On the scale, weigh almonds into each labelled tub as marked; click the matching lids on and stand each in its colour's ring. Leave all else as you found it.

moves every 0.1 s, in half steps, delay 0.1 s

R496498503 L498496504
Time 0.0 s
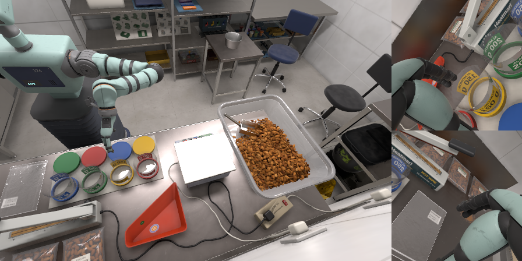C556 R324645343500600500509500400080t513490603i518589604m503590605e247598355 L424665347500600500491500600081t513510603i518411604m503411605e459643430

Lt506497501i500497499m500499500
Lt531478501i501492497m500492499
R499496502 Lt549452489i503479488m500481496
Lt544429472i504473481m500470487
Lt513422460i504476481m500470483
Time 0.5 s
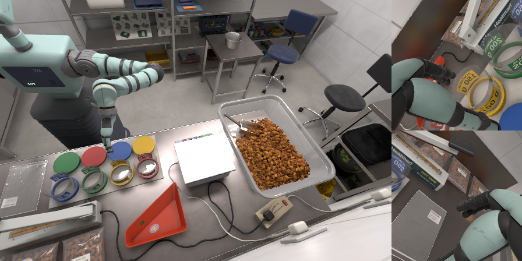C556 R324645343500600500509500400080t513490603i518589604m503590605e247598355 L424665347500600500491500600078t540494605i519404601m503403605e459643430

Lt489441466i502485485m500483488
Lt484470483i501496495m500490491
Lt492492496i500501501m500497497
Lt496498500i499517510m500507505
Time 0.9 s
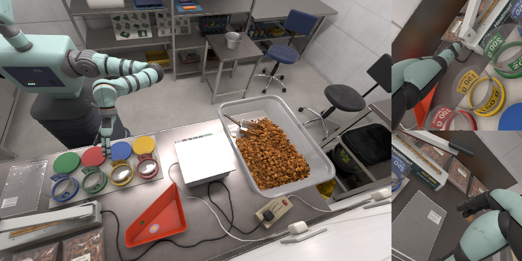C556 R324645343500600500509500400080t513490603i518589604m503590605e247598355 L424665347500600500491500600027t555418564i522381584m503375589e459643430

Lt500501501i498535510m501530513
Lt501503502i498545502m501546509
Li498535494m501545499
Lt502503502i499518493m500529494
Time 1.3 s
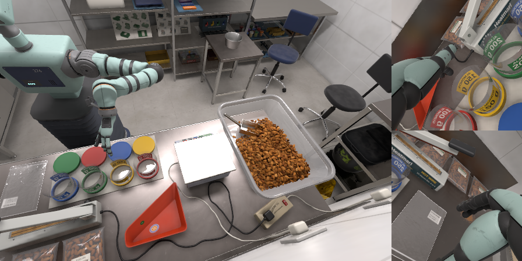C556 R324645343500600500509500400080t513490603i518589604m503590605e247598355 L424665347500600500491500600000t552417565i520414596m504400600e459643430

Lt501501501i500506496
Lm500504498
Lt501501501
Lt502507505
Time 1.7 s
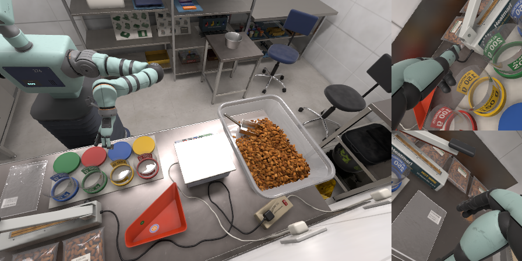C556 R324645343500600500509500400080t513490603i518589604m503590605e247598355 L424665347500600500491500600000t554420567i520432588m504429594e459643430

Lt501506503
Lt508511504
Lt520522505
Lt520522504
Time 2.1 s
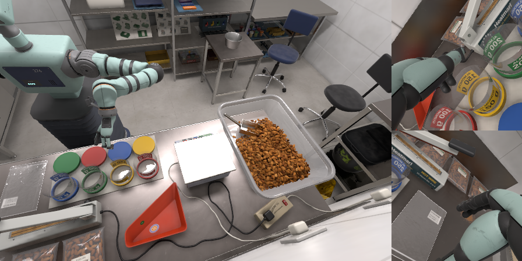C556 R324645343500600500509500400080t513490603i518589604m503590605e247598355 L424665347500600500491500600000t558427571i520432588m504429593e459643430

Lt518524504
Lt509523505
Lt507522503
Lt504523505
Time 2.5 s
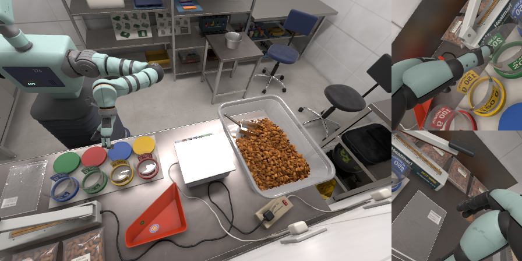C556 R324645343500600500509500400080t513490603i518589604m503590605e247598355 L424665347500600500491500600012t578455577i520432588m504429593e459643430

Lt501522504
Lt501521502
Lt497517504
Lt497516503
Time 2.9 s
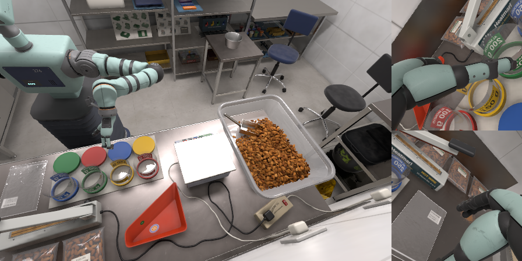C556 R324645343500600500509500400080t513490603i518589604m503590605e247598355 L424665347500600500491500600037t581480581i520432588m504429593e459643430

Lt495517502
Lt493519502
L496494503t492517502
L495494504t493512503
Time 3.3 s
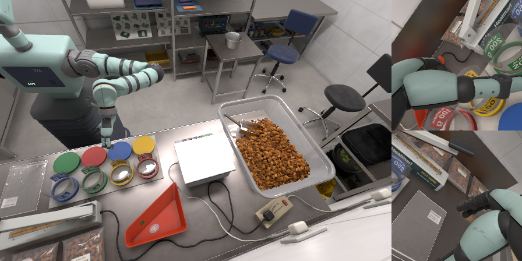C556 R324645343500600500509500400080t513490603i518589604m503590605e247598355 L424665347500600500491500600056t574499585i520432588m504429593e459643430

Lt490507505
Lt489504506
Lt487503507
L499494502t484503508
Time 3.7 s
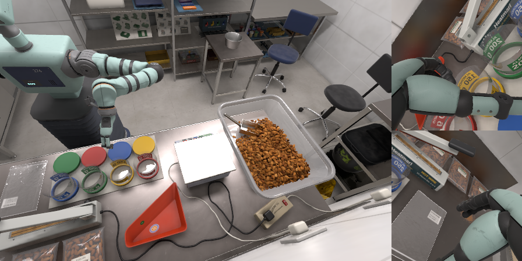C556 R324645343500600500509500400080t513490603i518589604m503590605e247598355 L424665347500600500491500600066t563509591i520432588m504429593e459643430

R498488504e500482509 L498486504t484502507e500462509
R497472505498500499500e498454521 L497470505498500499500t486501505e500416521
R496456507e498436529 L497454505t487500504e496392520
R496444507e498432529 L497444505t487500503e491386518
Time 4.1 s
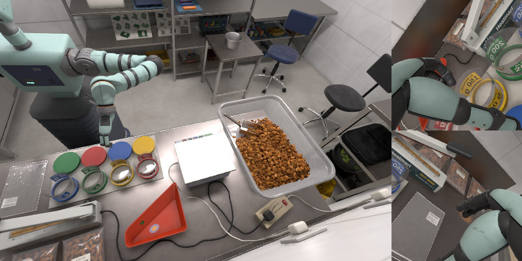C556 R324641343500600500509500400080t513490603i518589604m503590605e247593358 L424660347500600500491500600068t545511599i520432588m504429593e459634433

R496450503e498440524 L497450505t486501503e491396513
R497456501e501446519 L499456502t485500503e487402511
R498462499e501452514 L500460500t485500502e489410508
R496462498e501452514 L500458500t486499501e494434503
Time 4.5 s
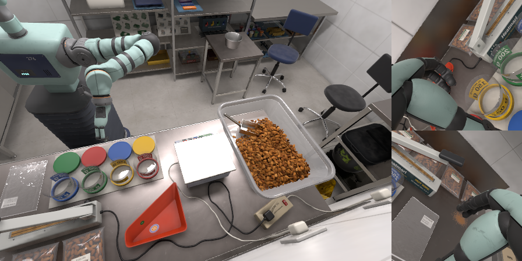C556 R324631344500600499509499400080t513490603i518589604m503590605e247579364 L423650347500600500491501600069t528512602i520432588m504429593e457610436

R498458499e500450516 L499458502t487499501e501462498
R497462501e503452515 L498462504e505478496
R497474501500500500500e504458509 L496474503e506486494
Re504476505 L497488501e504492493
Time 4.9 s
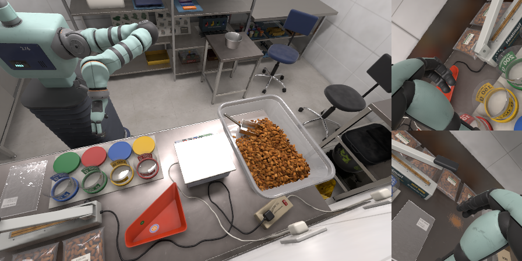C556 R324623343500600500509500400080t513490603i518589604m503590605e247568367 L424642347500600499491501600068t514511603i520432588m504429593e457599436

Le500498496
R498500499
hold
L498494504500500500500
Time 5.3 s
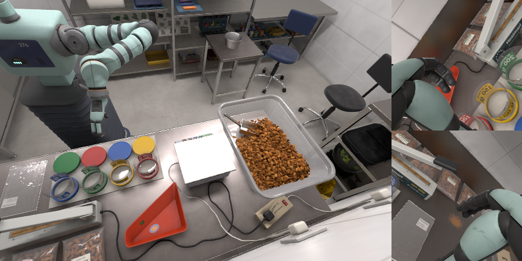C556 R324623343500600500509500400080t513490603i518589604m503590605e247565368 L424642347500600500491500600068t513511603i520432588m504429593e457598436

hold
B500503501
B500508501
B501515502
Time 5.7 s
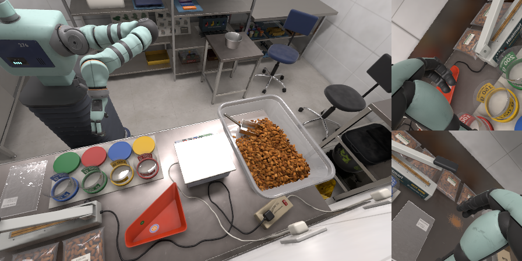C556 R324623343500600500510500400080t513490603i518589604m503590605e248565368 L424642347500600500491500600068t513511603i520432588m504429593e457597436

B501521503
B501526504
B501532505
B502537507
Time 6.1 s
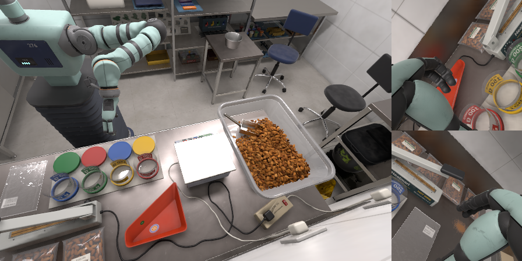C556 R335623343500600500511500401080t513490603i518589604m503590605e257565368 L435642349500600500490500599068t513511603i520432588m504429593e466597438

B502542507
B502547508
L502498501 B502552508
B502555509
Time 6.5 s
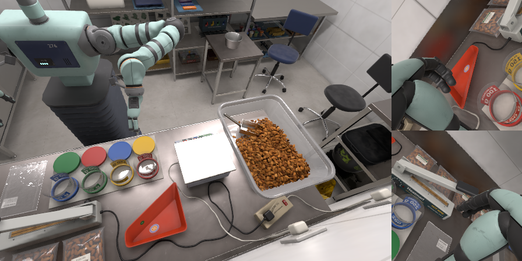C556 R353623344500600500512500401080t513490603i518589604m503590605e277565367 L453642352500600500488500599067t513511603i520432588m504429593e484597442

B503559510
B503562510
B503565510
B502567511
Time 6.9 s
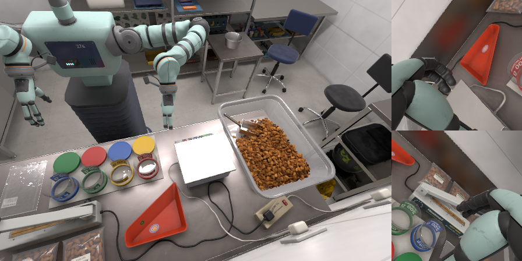C556 R387623347500600500516500401080t513490603i518589604m503590605e305565367 L486642358500600500484500599067t513511603i520432588m504429593e510598448

B503569511
B503571511
B503572512
B503572512
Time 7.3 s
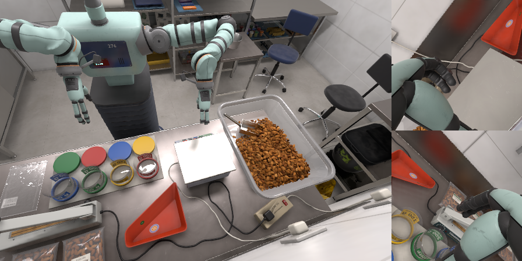C556 R421622351500600500519500402080t513490603i518589604m503590605e338565369 L520642365500600500481500598067t513511603i520432588m504429593e540597456

B503571512
B503570511
B502569511
B502568511
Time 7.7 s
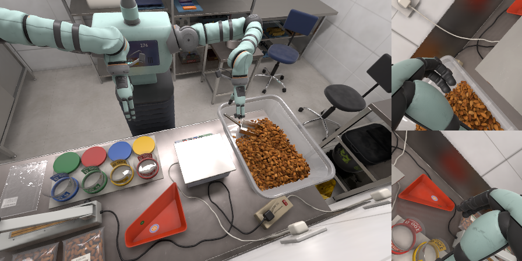C556 R456622357500600500523500403080t513490603i518589604m503590605e372565371 L554642374500600500477500597067t513511603i520432588m504429593e571597466

B503566511
B503563510
B502559509
B502555509
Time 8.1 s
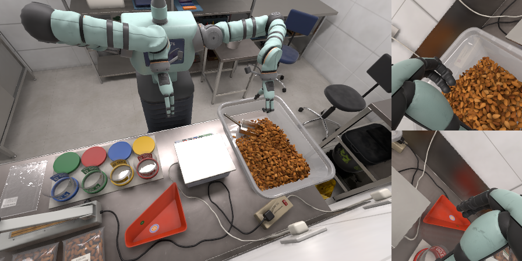C556 R487622363500600500526500403080t513490603i518589604m503590605e403565374 L585642384500600500474500597067t513511603i520432588m504429593e599598476

B502551509
B502548508
B502543507
B502537506
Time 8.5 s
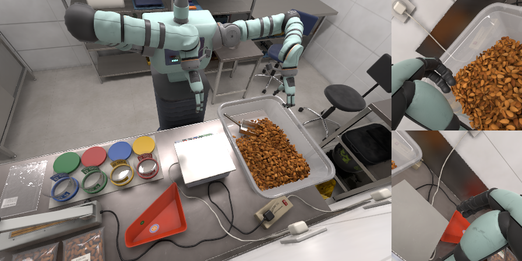C556 R508622368500600500528500404080t513490603i518589604m503590605e428565378 L606642391500600500472500596067t513511603i520432588m504429593e621598484

B502532505
B501527504
B501521503
B501515502
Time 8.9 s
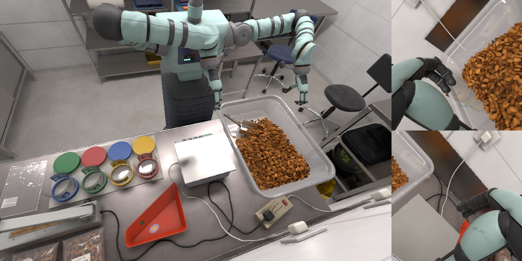C556 R526623372500600500530500404080t513490603i518589604m503590605e444565380 L623642396500600500470500596067t513511603i520432588m504429593e636598490

B500509502
hold
hold
hold
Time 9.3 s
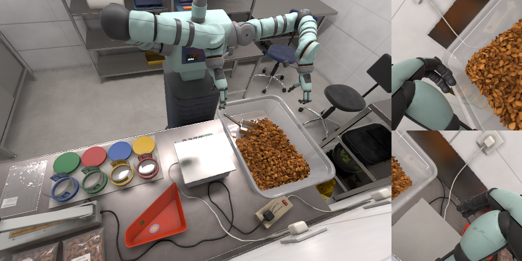C556 R529622373500600500530500405080t513490603i518589604m503590605e448565381 L626642398500600500470500595067t513511603i520432588m504429593e640598492

hold
hold
hold
hold
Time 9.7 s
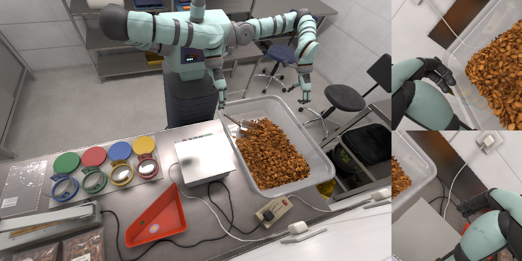C556 R529622372500600500530500405080t513490603i518589604m503590605e449565381 L625642398500600500470500595067t513511603i520432588m504429593e639598492

hold
hold
Lt500488501
Lt499482502
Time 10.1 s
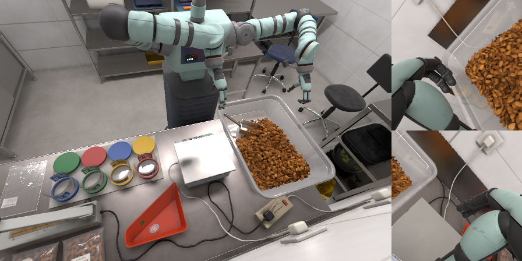C556 R529622373500600500530500405080t513490603i518589604m503590605e449565381 L626642398500600500470500595067t513511603i520432588m504429593e640598492

Lt499480502
Lt500481500
hold
hold
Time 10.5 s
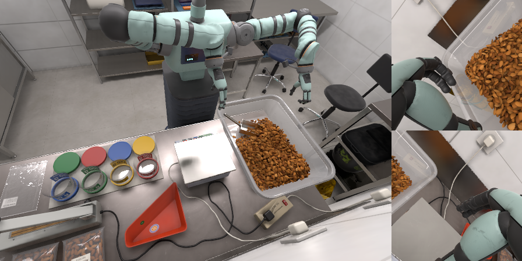C556 R529622373500600500530500405080t513490603i518589604m503590605e449565381 L626642398500600500470500595048t512491605i520432588m504429593e639598492

hold
Lt500498500
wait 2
R498498504
R502502508505502496500
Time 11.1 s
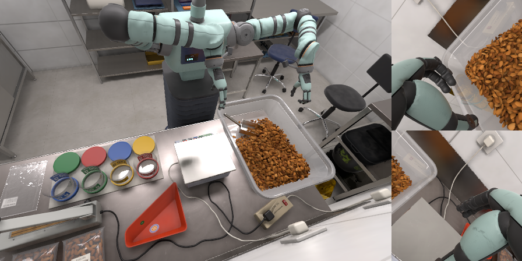C556 R529622373500600500530500405080t513490603i518589604m503590605e449565381 L626642398500600500470500595039t513482605i520432588m504429593e639598492

R507510517516502488500e495512493
R512518529526504480500e490520488
R519522542539510473500e489530483
R526520553552516467500e484538478
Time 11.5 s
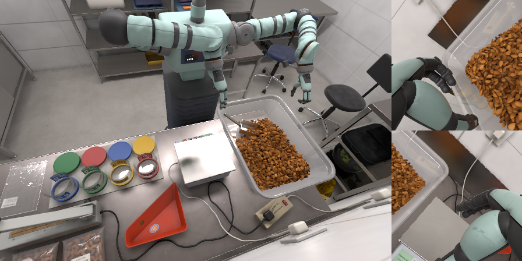C556 R532626378511598514528511405080t513490603i518589604m503590605e448567380 L626642398500600500470500595039t513482605i520432588m504429593e639598492

R531514564565520460500e478546477
R536500573579528454500e472554476
R537484574594538451500e469562477
R537460567608546451500e464568478
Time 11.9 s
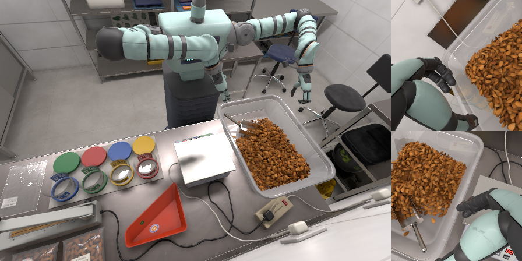C556 R541627394545570555520552417080t513490603i518589604m503590605e444577375 L626642398500600500470500595039t513482605i520432588m504429593e639598492

R531436553623552452500e458576482
R523416526640558455500e454578489
R513404489653562459500e449582493
R497402446663564462500e448588499
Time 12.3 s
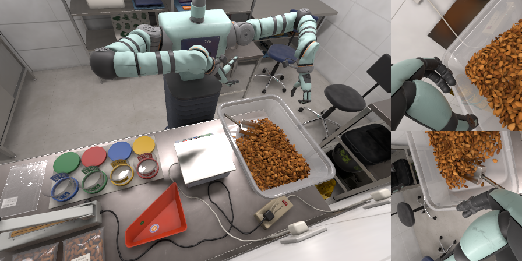C556 R549613403579499561522594473080t513490603i518589604m503590605e436591372 L626642398500600500470500595039t513482605i520432588m504429593e639597492

R478414405671562464500
R455442372676560463500
R431478350676558458500e442584523
R410518338674558455500e443580531
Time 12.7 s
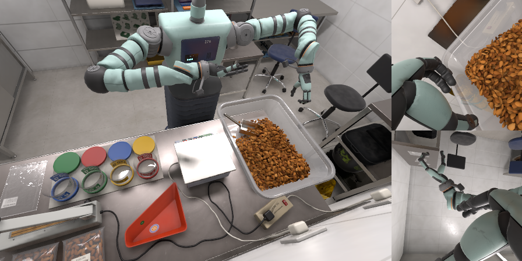C556 R545594381581447475555555563080t513490603i518589604m503590605e424608373 L626642398500600500470500595039t513482605i520432588m504429593e639597492

R391556347667560451500e444572536
R377592366655562447500e446562541
R364616393643566445500e450554546
R360630423629572446500e450544546
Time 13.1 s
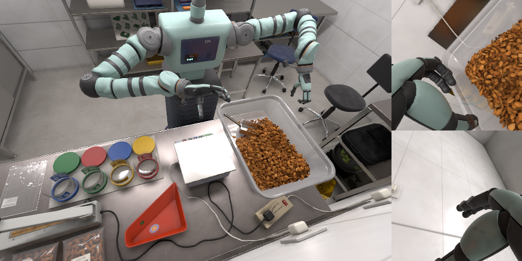C556 R518610342537518409580445522080t513490603i518589604m503590605e411622381 L625642398500600500470500595039t513482605i520432588m504429593e639597492

R361632455610574452500e458538545
R364626484592574459500e462530546
R372614506579572467500e466524543
R384600522566568474500e470516539
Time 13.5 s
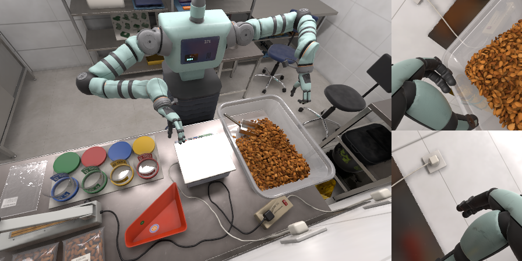C556 R487641335511576435545438435080t513490603i518589604m503590605e400630392 L625642398500600500470500595039t513482605i520432588m504429593e639598492

R398582529552562483500e476514532
R411564534540554489500
R428550534531546494500
R444536529522536496500
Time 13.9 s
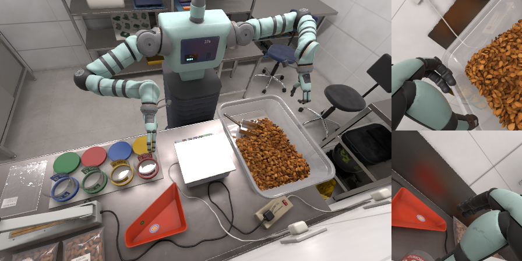C556 R468657341501592462507462408080t513490603i518589604m503590605e394633400 L625642398500600500470500595039t513482605i520432588m504429593e640598492

R459522521514524499500
R475510514509514500500e495504509
R489504508
R498500504502502501500
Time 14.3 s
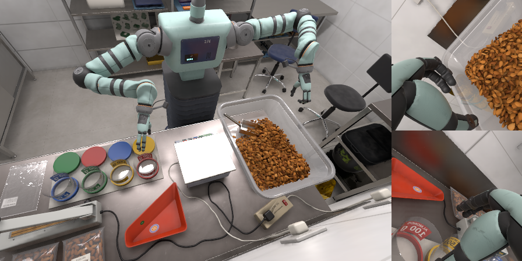C556 R459663346497596474488474404080t513490603i518589604m503590605e392633403 L625642398500600500470500595039t513482605i520432588m504429593e640598492

hold
R499496502
R499498502t500501501i500499501m500498500
R498522504t500507501i500493501m500493500 L481502506504512502500
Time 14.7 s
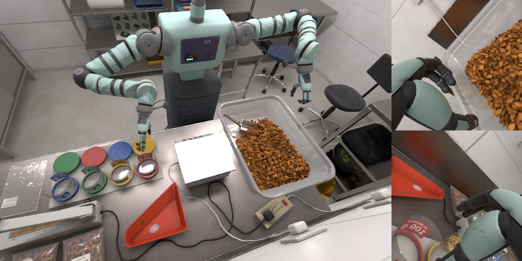C556 R459663346497597475487474404080t513490603i518589604m503590605e392634403 L625642398500600500470500595039t513482605i520432588m504429593e640598492

R498552504t500511501i500488501m500488500 L456506510510526503500
R496544503t500514501i500489500m500488500 L444508511513532505500
R497516501t500513500m500488500 L442510510512534507500
Rt500512500i500493499m500488500 L442510510512534507500
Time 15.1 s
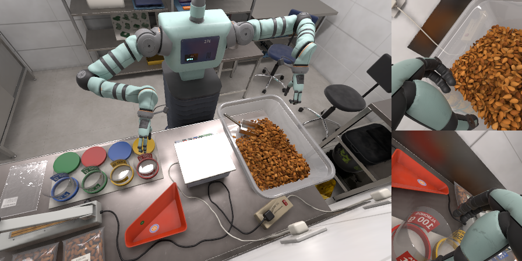C556 R458671346496597475487474404063t513502605i518576606m503578605e392638405 L616644399498600507489493599039t513482605i520432588m504429593e641601489

Rt500512500i500489500m500488500 L443510513513532505500
Rt500513500i500488500m500488500 L443510513513532505500
Ri500488500m500490500 L444510511514534508500
Rt500503500i500495500m500495500 L442510510514534508500
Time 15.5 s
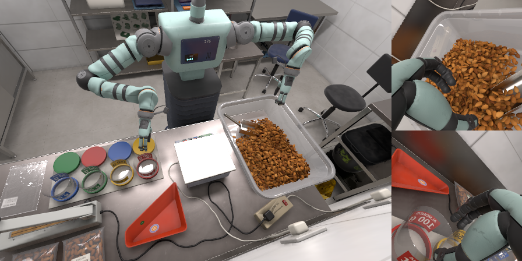C556 R459672346496597475487474404036t513516605i518565605m503564605e392638406 L604647402498598518514483597039t513482605i520432588m504429593e642607483

Rt500503500i500495500m500496500 L442510510513534505500
Rt500503499 L442510510513532505500
Rt499500500i500498500m500499500 L442510512512532507500
Rt500502500i500497500m500499500 L443510513512534507500
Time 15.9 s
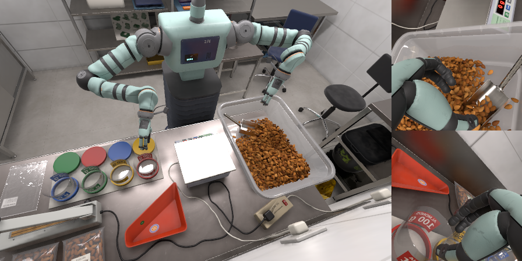C556 R458672346496597475487474404026t513520604i518559605m504559605e392638406 L591650404500596528539474588039t513482605i520432588m504429593e642613473

Rt500500501i500499500 L444510511513534505500
Rt500501500i500500499 L444510511513532505500
Ri500501500 L444510511512532507500
L462506507509522505500
